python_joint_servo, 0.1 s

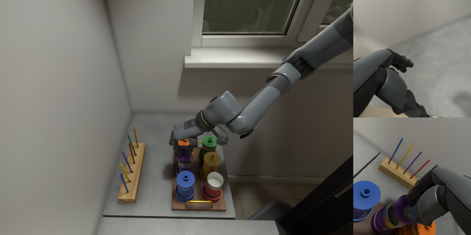R joints -16 34 -12 109 -4 -63 60, 457 -401 172, 1 -1 -100, 82 -58 2, 8, tips 17 33 123, 24 56 125, 6 59 124, -14 43 56. L joints -6 11 -40 130 -18 -89 36, 429 85 303, 0 0 -100, -100 0 0, 96, tips 17 13 122, 29 -106 123, 6 -107 125, -18 -107 121. Torso joints 887. Base. Camera 661 -81 686, -35 -64 -69, -87 49 -1
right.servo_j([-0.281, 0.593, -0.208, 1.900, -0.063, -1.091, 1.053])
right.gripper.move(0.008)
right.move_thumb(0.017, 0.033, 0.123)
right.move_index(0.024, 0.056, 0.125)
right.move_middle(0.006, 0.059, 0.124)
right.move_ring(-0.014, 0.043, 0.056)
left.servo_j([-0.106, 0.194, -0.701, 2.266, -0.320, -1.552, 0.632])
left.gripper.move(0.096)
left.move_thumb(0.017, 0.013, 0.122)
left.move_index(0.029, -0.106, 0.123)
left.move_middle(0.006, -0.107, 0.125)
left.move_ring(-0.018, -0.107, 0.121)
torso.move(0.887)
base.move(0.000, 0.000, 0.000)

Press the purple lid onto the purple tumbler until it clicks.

right.servo_j([-0.292, 0.576, -0.225, 1.908, -0.088, -1.094, 1.064])
right.gripper.move(0.000)
right.move_thumb(0.018, 0.041, 0.121)
right.move_index(0.024, 0.052, 0.123)
right.move_middle(0.006, 0.055, 0.123)
right.move_ring(-0.013, 0.043, 0.056)
left.servo_j([-0.106, 0.194, -0.702, 2.265, -0.321, -1.551, 0.632])
